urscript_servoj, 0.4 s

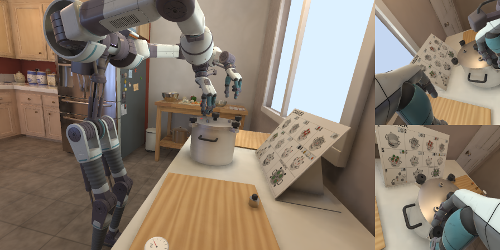R joints 111 16 -111 110 82 -93 151, 559 53 1071, -9 15 -98, 53 -83 -18, 23, tips 20 35 153, 34 76 153, 9 81 154. L joints 116 59 -113 101 108 -45 -18, 691 254 1150, -1 0 -100, -62 78 0, 37, tips 21 -19 154, 21 -97 155, 9 -55 93. Torso joints 562. Base. Camera 646 -895 1213, -18 96 -24, 98 20 8
servoj([1.9345, 0.2794, -1.9407, 1.9199, 1.4303, -1.6179, 2.6288]) # right
rq_move(206) # right
set_thumb([0.020, 0.035, 0.153]) # right
set_index([0.034, 0.076, 0.153]) # right
set_middle([0.009, 0.081, 0.154]) # right
servoj([2.0219, 1.0302, -1.9783, 1.7545, 1.8914, -0.7786, -0.3090]) # left
rq_move(177) # left
set_thumb([0.021, -0.019, 0.154]) # left
set_index([0.021, -0.097, 0.155]) # left
set_middle([0.009, -0.055, 0.093]) # left
set_torso([0.562])
set_base([0.000, 0.000, 0.0000])

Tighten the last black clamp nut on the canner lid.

servoj([1.9378, 0.2807, -1.9438, 1.9249, 1.4287, -1.6214, 2.6106]) # right
rq_move(237) # right
set_thumb([0.020, 0.043, 0.151]) # right
set_index([0.034, 0.075, 0.153]) # right
set_middle([0.009, 0.078, 0.153]) # right
servoj([2.0232, 1.0291, -1.9789, 1.7561, 1.8891, -0.7783, -0.3053]) # left
set_index([0.021, -0.096, 0.155]) # left
set_middle([0.009, -0.054, 0.093]) # left
set_base([0.000, 0.000, -0.0001])
